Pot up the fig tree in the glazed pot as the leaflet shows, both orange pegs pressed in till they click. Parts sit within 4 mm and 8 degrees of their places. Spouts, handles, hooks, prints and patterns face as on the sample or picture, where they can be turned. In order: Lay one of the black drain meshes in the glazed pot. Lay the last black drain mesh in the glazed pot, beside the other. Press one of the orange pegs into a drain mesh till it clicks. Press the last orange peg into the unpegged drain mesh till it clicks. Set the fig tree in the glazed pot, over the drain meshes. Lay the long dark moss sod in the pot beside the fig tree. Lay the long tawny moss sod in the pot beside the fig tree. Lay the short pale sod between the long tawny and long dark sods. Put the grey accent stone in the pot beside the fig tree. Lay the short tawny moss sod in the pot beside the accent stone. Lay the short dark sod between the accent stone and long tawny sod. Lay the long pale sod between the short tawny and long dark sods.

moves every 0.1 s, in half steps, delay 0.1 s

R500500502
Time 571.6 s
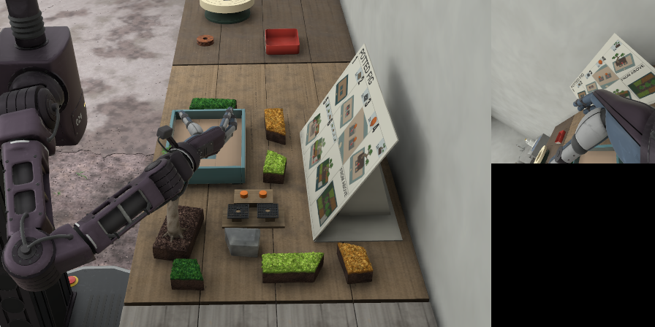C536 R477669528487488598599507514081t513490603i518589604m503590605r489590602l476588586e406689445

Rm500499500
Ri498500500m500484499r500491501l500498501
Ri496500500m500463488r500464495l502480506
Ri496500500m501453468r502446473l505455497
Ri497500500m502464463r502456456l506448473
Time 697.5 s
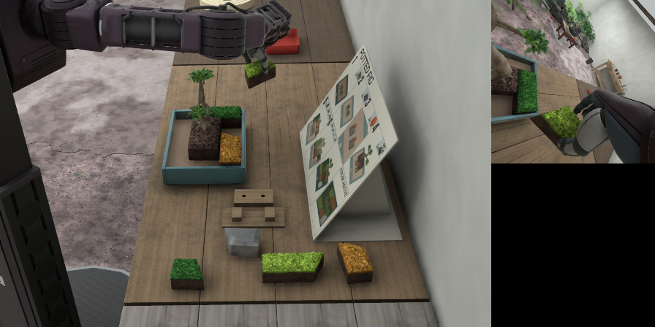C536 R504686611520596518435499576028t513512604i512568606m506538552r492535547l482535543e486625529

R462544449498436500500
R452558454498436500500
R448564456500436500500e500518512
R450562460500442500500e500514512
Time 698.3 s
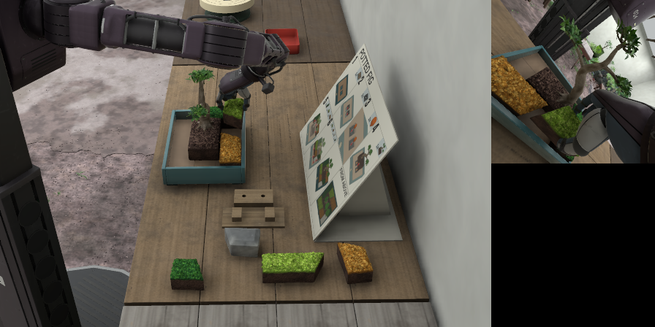C536 R488706593501597526400500504028t513512604i512568606m506538552r492535547l482535543e486632532

R494504496
hold
hold
hold
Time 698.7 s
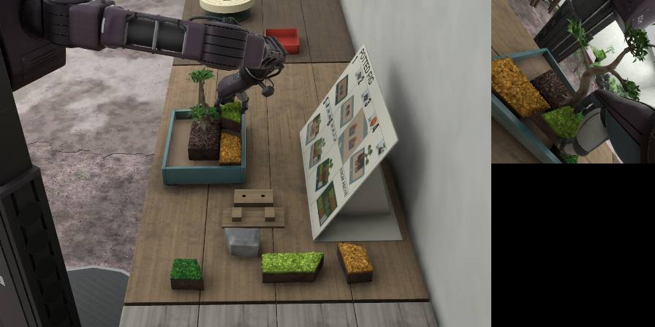C536 R487707592500597526400500500028t513512604i512568606m506538552r492535547l482535543e485633532

R498500500
R498502498t500515498i502484497r500501500
R496508498502500498500
R496512498
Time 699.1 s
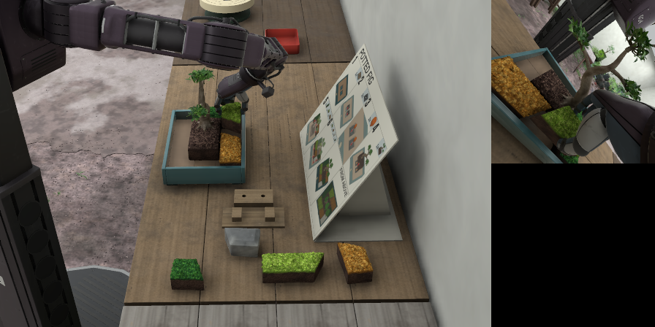C536 R487708592500596526400500500028t512512604i513567605m506538552r492535547l482535543e485633532

R496516498502500500500
R498518498502500500500
R496520498
R496518500
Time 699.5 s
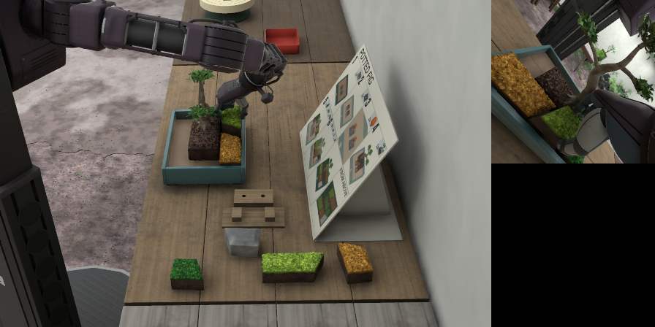C536 R487711592500596528400500500028t512511604i513567605m506538552r492536547l482535543e485634532

R498516500
R498514500
R498508500
R498504500
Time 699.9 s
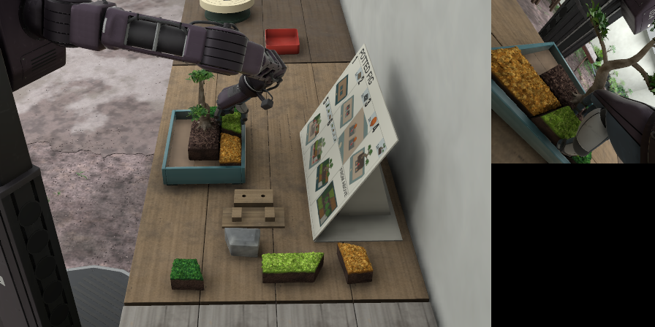C536 R487715592500596528400500500028t512511604i513567605m506538552r492536547l482535543e485636533

hold
hold
hold
Rt500508499i500493499
Rt501500500i500499500
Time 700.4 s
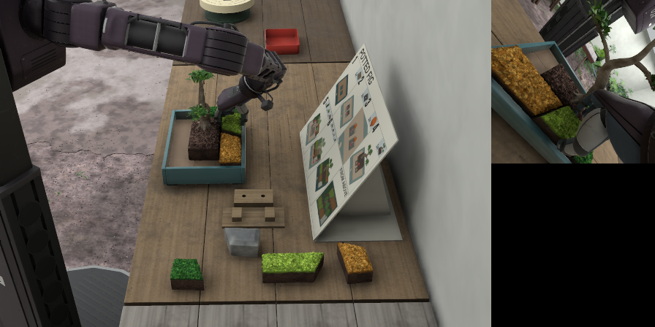C536 R487716592500596528400500500028t512511604i513567605m506538552r492536547l482535543e485637534

Rt500498500i500502500
Rt500497500i500502500
hold
R498500500m500499502r500500501l500500501
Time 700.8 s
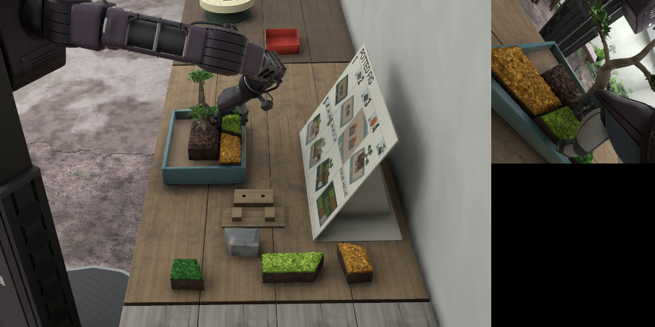C536 R487716592500596528400500500032t512509605i513569605m506538552r492536547l482535543e485637534

R498498500m500499505l500499503
R498492500m500499507r500498505
R498480500r500499504l501499504
R498472502m500500504l500500503
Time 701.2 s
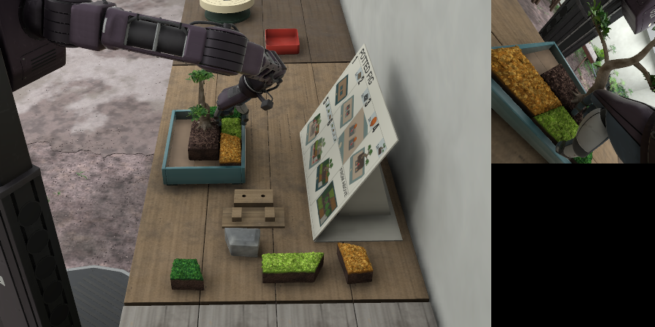C536 R487715592500596528400500500033t512508604i513570605m506537557r492535549l482534545e485636533

R498470502t500501500m500500503r500500502
R496476500
R498484500r500500502l500500501
hold
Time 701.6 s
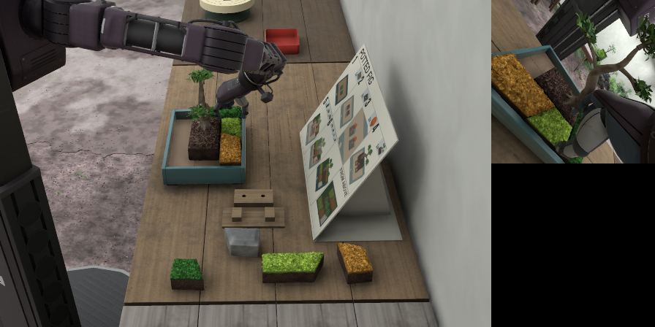C536 R487710592500596528400500500032t512508604i513570605m506536561r492534553l482534548e485634531

R498498500r500500502
hold
Rl501499501
Rt500494500i499506500
R506498500500506500500t500483499i499517499
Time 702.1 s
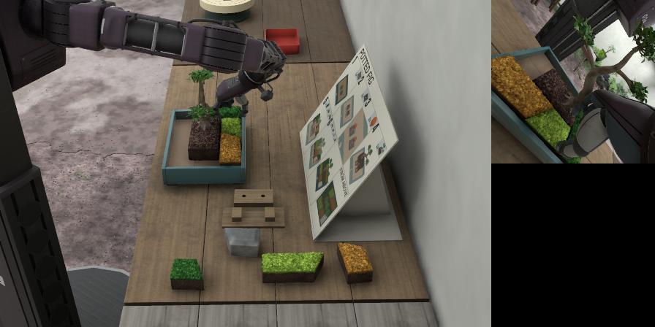C536 R487709592500596528400500500032t512509604i513570605m506537562r492534555l482534549e485634531

R516494499500512498500i500516499
R530490497502522496500
R544486496502532496500e497488482
R560482492502544494500e495486474
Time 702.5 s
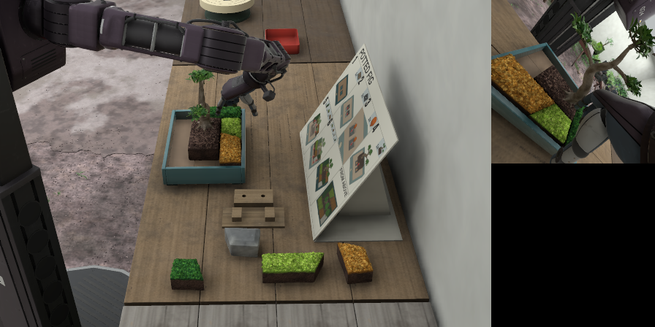C536 R491708591505596528401502511057t512492604i513587604m506537562r492534555l482533550e485634530

R570480491502552494500e495488474
R576478493502556492500e495488476
R576478493500558492500
R578478493500558492500
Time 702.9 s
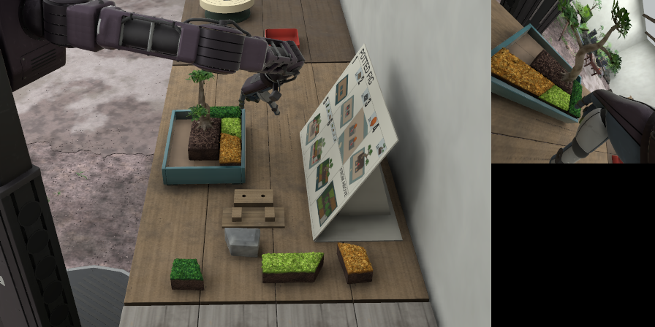C536 R504705590517595525409505541057t512492604i513587604m506537562r492534555l482533550e484631525

R574480493500556492500
R568480495500550492500
R556482496498540494500
R540488498498528494500
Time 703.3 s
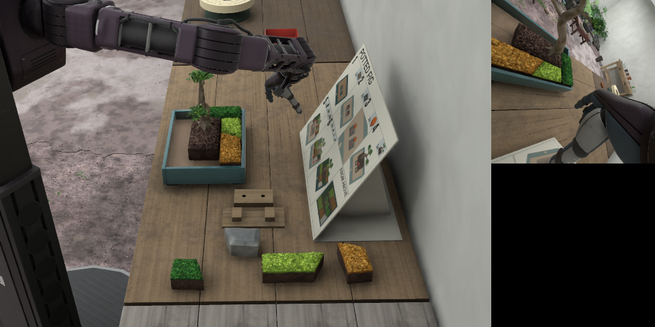C536 R521700588530594515434509575057t512492603i513587604m506537562r492534555l482533550e483630522

R522494499498518496500
R508496500
hold
hold
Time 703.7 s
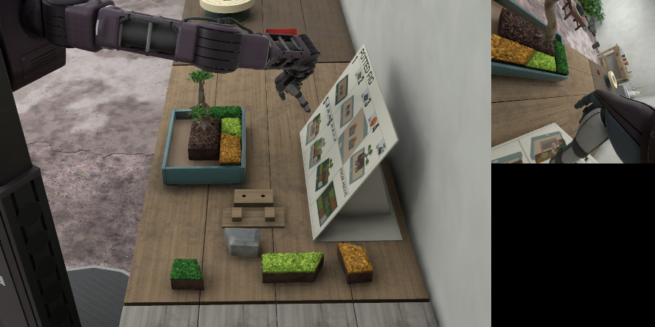C536 R526699587533594510443511582057t512492604i513587604m506537562r492534555l482533550e484629523

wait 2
B496504493
B488512479
R494496498 B480521463
B473528449
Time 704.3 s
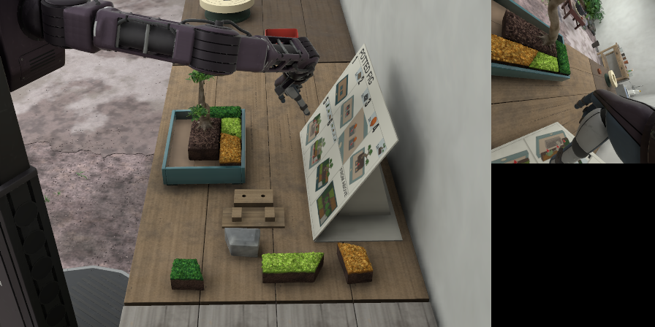C536 R525700583533594509445511583057t512492604i513587604m506537562r492534555l482533550e479629519

B468534439
B465538433
B463540431
B465538434
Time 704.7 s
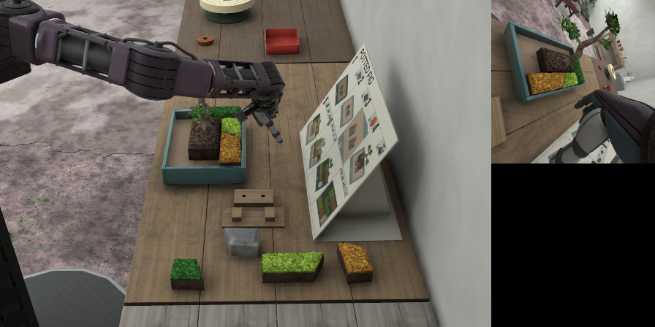C536 R507699552535594503461511591057t512492604i513587604m506537562r492534555l482533550e452629497

B468535439
B474529449
R504502504500502500500 B480521462
B488512477
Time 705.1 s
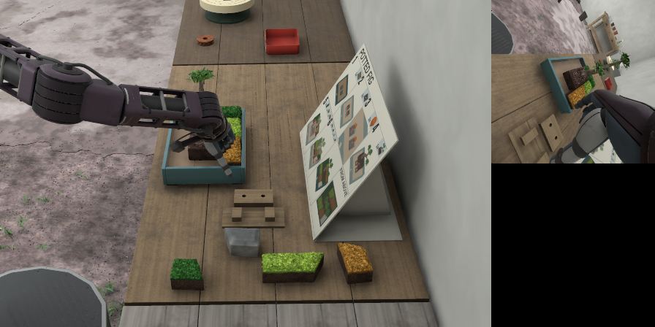C536 R482698524535594497479511597057t512492604i513587604m506537562r492534555l482533550e419629481

R506504502
hold
R502502502
hold
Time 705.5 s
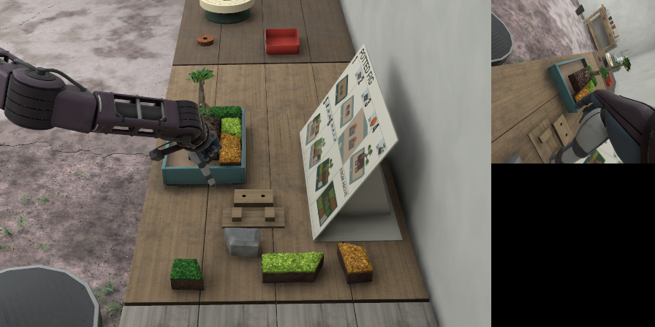C536 R477699519535594495483511598057t512492604i513587604m506537562r492534555l482533550e411629478

hold
hold
hold
hold
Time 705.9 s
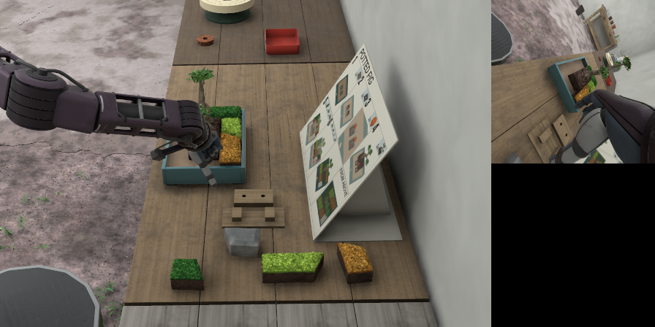C536 R477699519535594495483511598057t512492604i513587604m506537562r492534555l482533550e411629478

hold
R500498502500506498500
R504496500498514498500
R512496498496526496500
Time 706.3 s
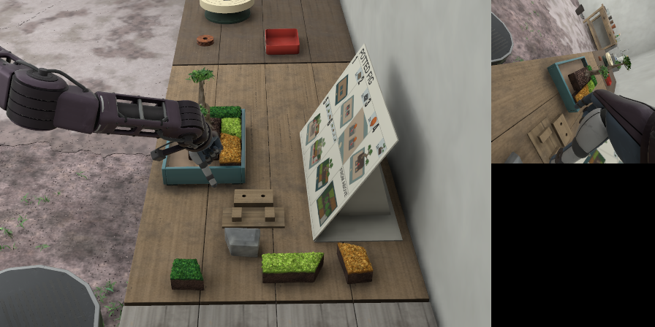C536 R477699519535594495484511598057t512492604i513587604m506537562r492534555l482533550e411629478

R518494495496536492500
R524494493494548490500
R528494491492556492500
R532492493490560492500
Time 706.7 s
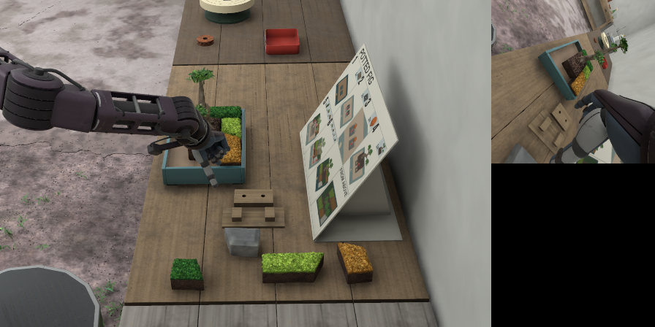C536 R480699518536592485504514599057t512492604i513587604m506537562r492534555l482533550e410628477

R534492493490560492500
R534494493490560492500
R532500489488562490500
R527512485490560488500
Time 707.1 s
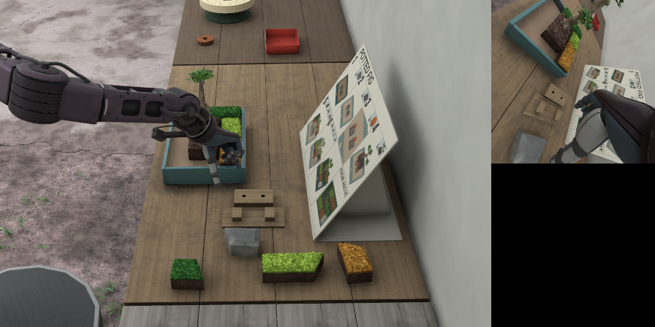C536 R488697514529588463548520585057t512492604i513587604m506537562r492534555l482533550e413627480

R521526477491560484500e521508529
R515542471491556480500
R511556468491556474500
R509564464489554472500
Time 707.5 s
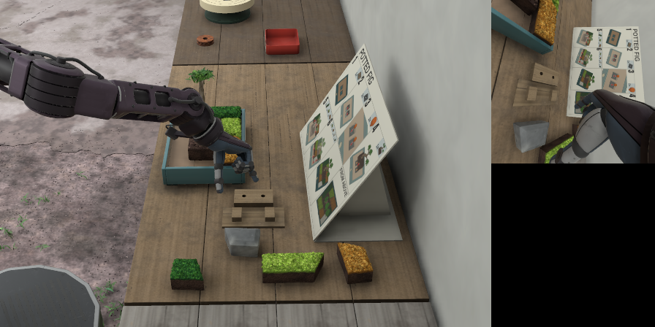C536 R492702510519583447580519558057t512492604i513587604m506537562r492534555l482533550e417629486

R507566464487554472500
R505562468485548477500
R503552472485542481500
R501536480489530486500
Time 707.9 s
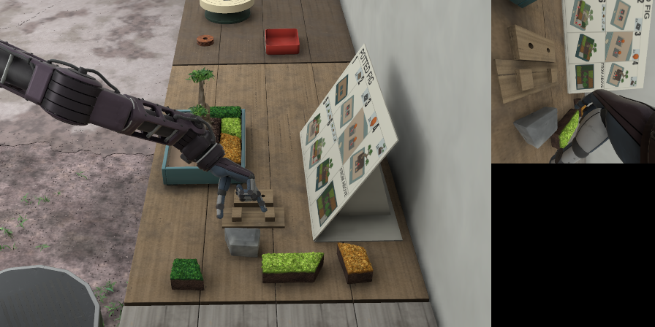C536 R494715502511575435597506524057t512492604i513587604m506537562r492534555l482533550e422638495

R500522488494520490500
R498510494496510496500
R498504498
hold
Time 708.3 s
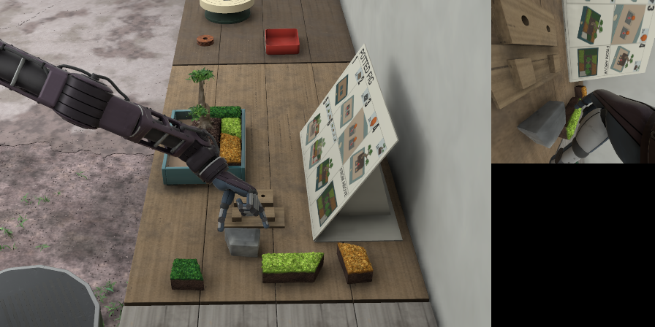C536 R495720499506571430600500508057t512492604i513587604m506537562r492534555l482533550e423644502

hold
hold
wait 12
R496502500
R496506502
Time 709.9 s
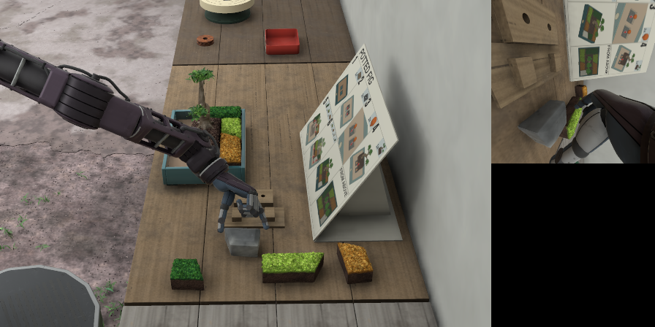C536 R495720499505571430600501508057t512492604i513587604m506537562r492534555l482533550e423645502

R496514502
R498518504
R496522502500502498500
R496520502
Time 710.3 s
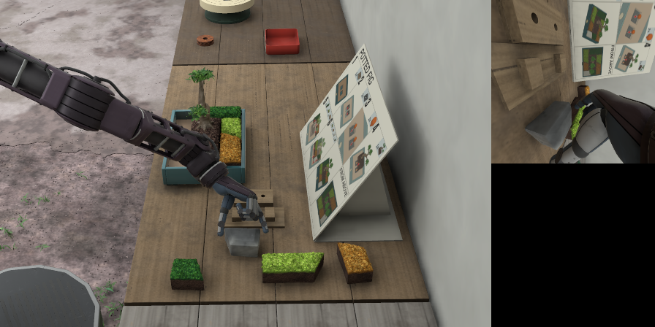C536 R494724499505571430600501508057t512492604i513587604m506537562r492534555l482533550e423647503

R498516502
R498510500
hold
hold
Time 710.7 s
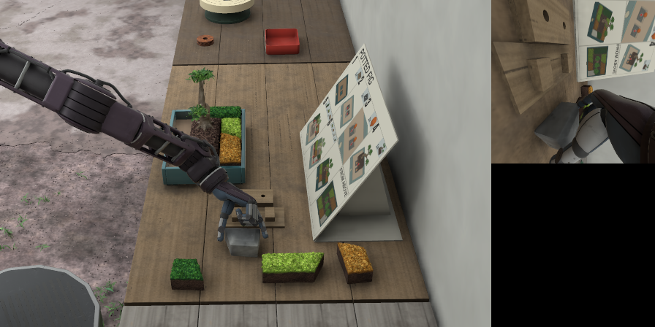C536 R494727499505571430600500507057t512492604i513587604m506537562r492534555l482533550e423650506

hold
Rt500506501i500495501
Rt500509501i500492501
Ri500492501
Rt501506500i500494500
Rt501505500i500501500
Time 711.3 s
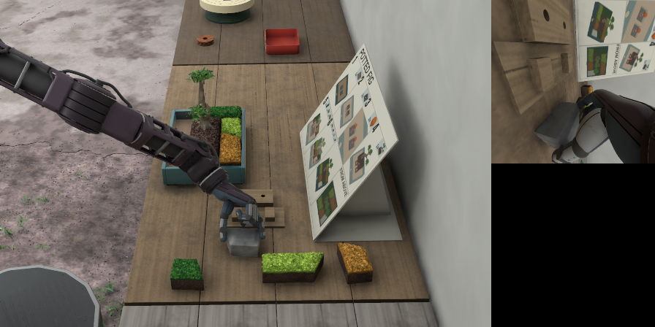C536 R494727499505571430600500507046t512499605i513580605m506537562r492534555l482533550e423650506

Rt500508501i500493501
Rt500517501i501483501m500500498r500500498l500500498
Rt500525499i501472499m500500497
Rr500500498
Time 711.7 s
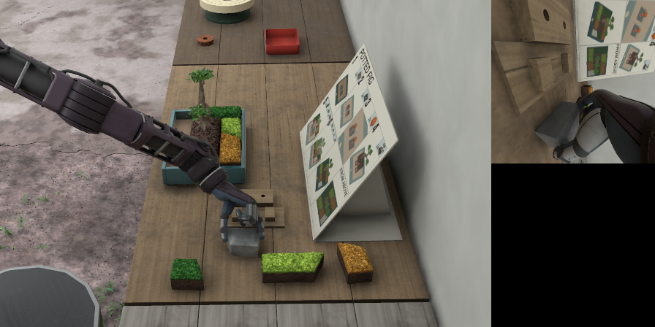C536 R494727499505571430600500507043t513502605i513578606m506537561r492534555l482533549e423650506

Rt501525498m500500497r500500498l501500498
Rr500500498
Rm500500497r500500498l501501498
hold
Rm500500497r500500498l500500498
R498496502
R498494502
R498488502500498500500m500501498r500500498l500501499e504488496
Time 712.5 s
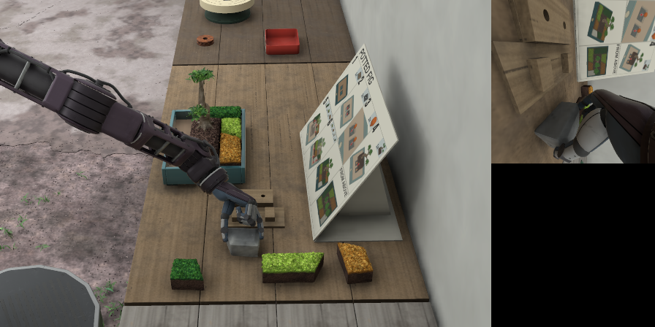C536 R494727499505571430600500507042t512503605i512577606m506537555r492534550l483533545e423650506

R496480502500496500500e504480488
R492470504500490500500
R488460510500480500500
R485452517500470498500t499525498r499501499l500501499
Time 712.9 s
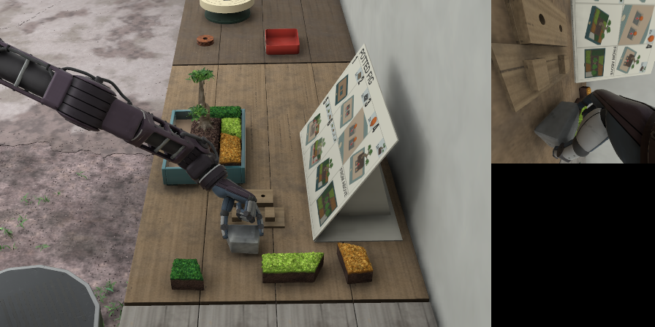C536 R494724499507571430599500511042t513503605i512577606m506538553r492534548l482534544e423646503

R481446521500458498500
R481446523500454500500
R481452523500456500500
R485462519500464498500i502475499r500501499
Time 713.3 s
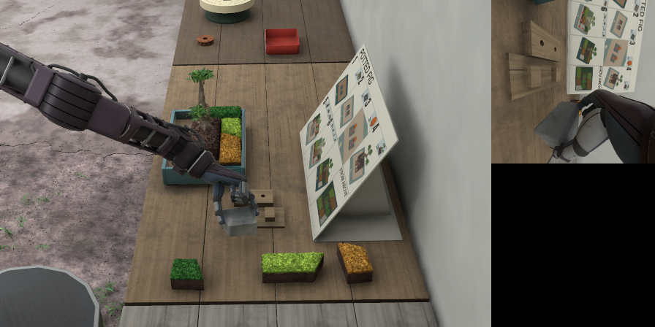C536 R492715503526571434593500536042t513503605i512577606m506538553r491535548l482535543e419638491

R488472512500474498500
R492482508500486500500
R494490504500494500500
hold
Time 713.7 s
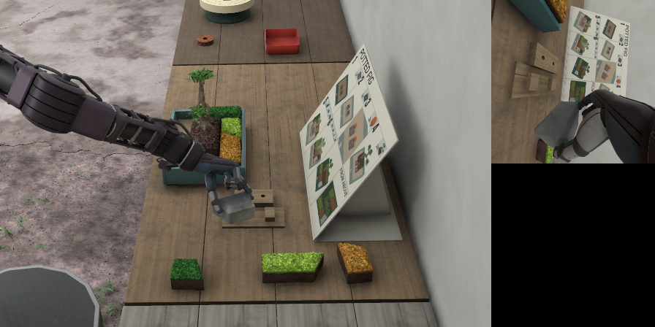C536 R490709506538570440585499553042t513503605i513577606m506538553r491536547l482535543e415634484

hold
hold
B499497502
B497491506
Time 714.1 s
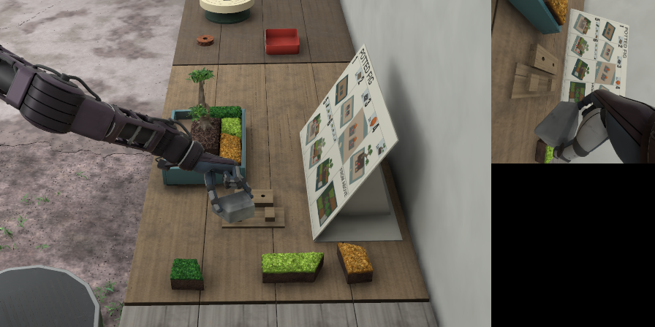C536 R490709506539570441584499554042t513503605i513577606m506538553r491536547l482535543e415634483

B495483510
B493476514
Rt498524498r500501500 B491469518
B489463522
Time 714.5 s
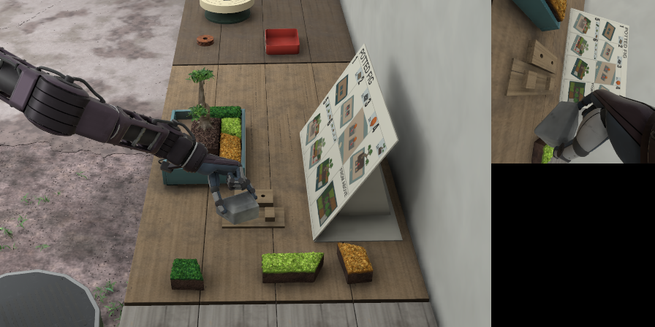C536 R493709504540570442583499556042t513503605i513577606m506538553r491536547l482535543e419634479

B488458525
R498496502 B487454528
B486449530
B485446532
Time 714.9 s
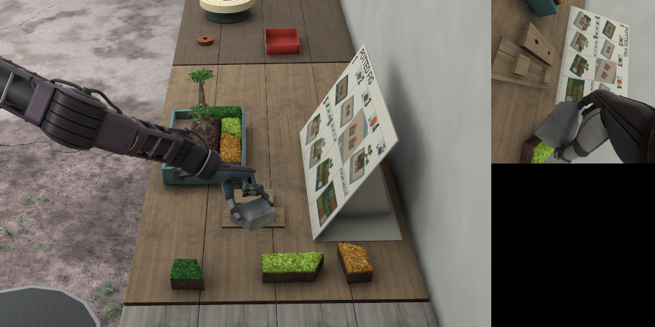C536 R501709499545570445578499562042t511503605i513577606m506538553r491536547l482535543e429634469

B484443534
Rt501525498 B484441535
B484440535
B484441535
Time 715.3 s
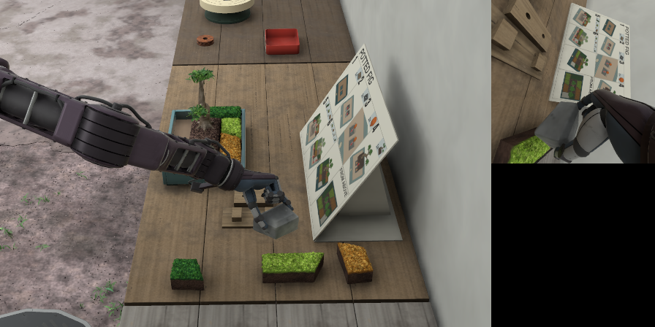C536 R513709493550570450571499570042t512503605i513577606m506538553r491536547l482535543e445634456

B484442535
B484443534
B485446532
B486449530
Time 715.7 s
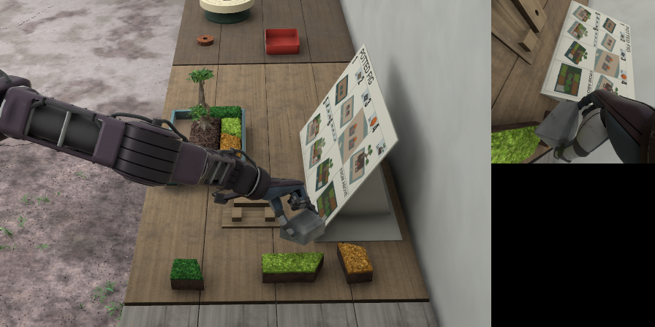C536 R524709489555571455564499577042t512503605i513577606m506538553r491536547l482535543e462634444

B487453528
B488459525
B489465522
B491470518
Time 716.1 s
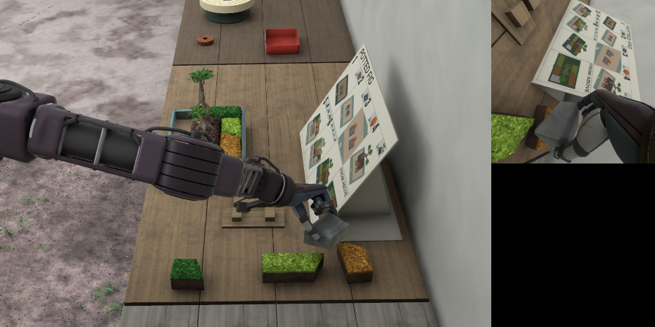C536 R536709486558571460557499582042t512503605i513577606m506538553r491536547l482535543e477634436

B493476514
B495484510
B497491505
hold
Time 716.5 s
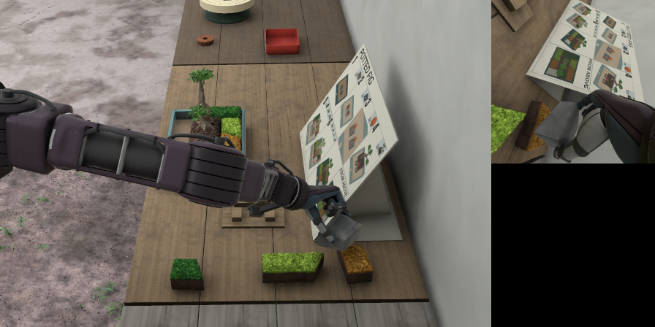C536 R542709485561571463553499585042t512503605i513577606m506538553r491536547l482535543e485634432

hold
Rt502524498i501475498
hold
hold
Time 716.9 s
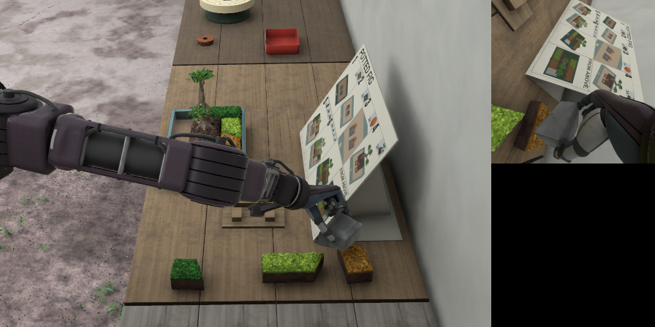C536 R542709485561570463552499585042t512503605i513577606m506538553r491536547l482535543e485634432

hold
hold
R486496507500494500500t499526498
R472496513500484500500
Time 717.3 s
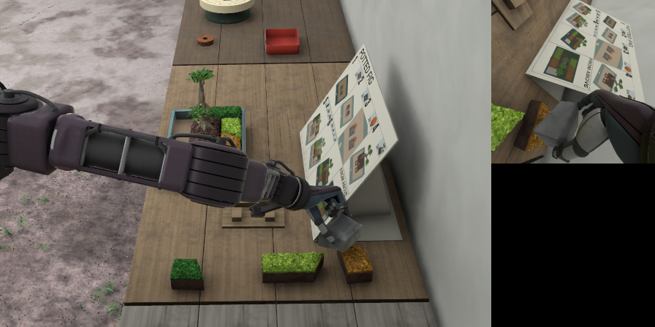C536 R543709485561571463552499585042t514502605i513576606m506538553r491536547l482535543e485634432

R451496524500470500500
R431496535500458500500
R412496547500448500500
R400496554500438498500
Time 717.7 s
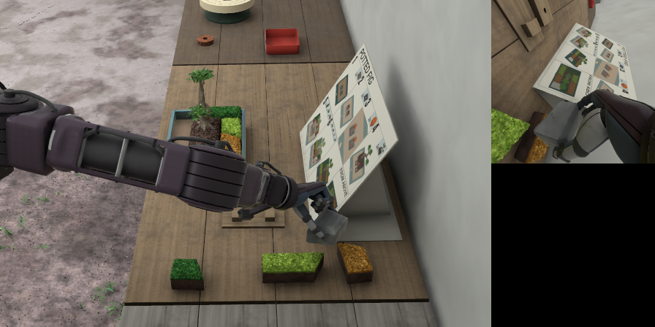C536 R535709490566571475536499593042t513502605i513576606m506538553r491536547l482535543e484634428

R396496556500434498500
R396498554500434500500
R398498556500434500500e500498498
R398498556500434500500e502500510
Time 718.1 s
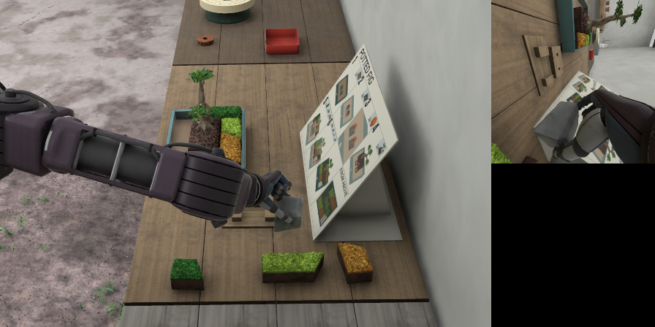C536 R517709500572570501498499600042t513502605i513576606m506538553r491536547l482535543e483634425

R400496558500434500500e505500516
R400496558500434500500
R400498558500434500500
R400496558500432500500
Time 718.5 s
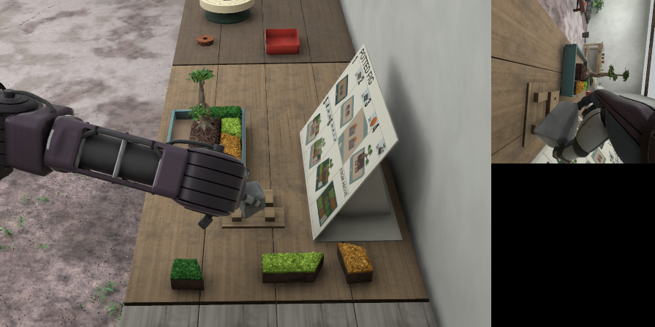C536 R497709512564570533455500589042t513502605i513576606m506538553r491536547l482535543e484634428

R404496560500434500500
R408496566500434500500
R419496575498434500500
R429494583498434500500
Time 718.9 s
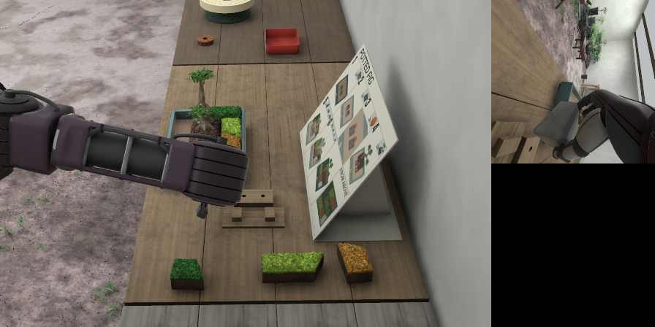C536 R477709525543570558420500559042t513502605i513576606m506538553r491536547l482535543e486637437

R442492594500434500500
R452494600500436500500
R460494594498442500500
R465494581498448500500
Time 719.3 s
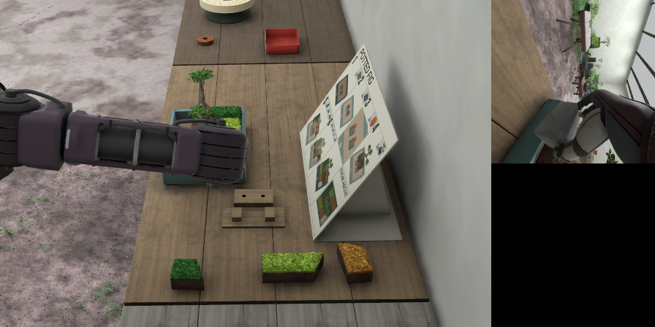C536 R463708546509570571401500512042t513502605i513576606m506538553r491536547l482535543e485642457

R474494557498464500500
R481494535500478500500
R491494516500490500500
hold
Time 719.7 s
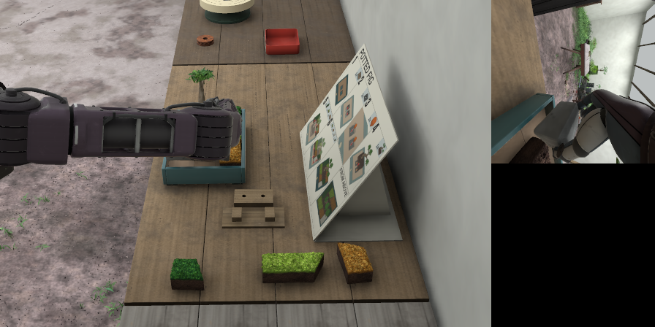C536 R457708559489571570401500484042t513502605i513576606m506538553r491536547l482535543e479646475

hold
hold
hold
R496500498502500500500
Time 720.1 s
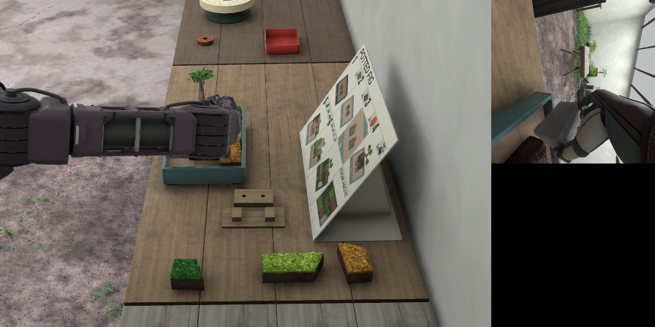C536 R456708560488571569402500483042t513502605i513576606m506538553r491536547l482535543e478646477

R496504498504500500500t498526498i501476499
R498508498504502500500
R498512500504502500500
R498516500504502500500
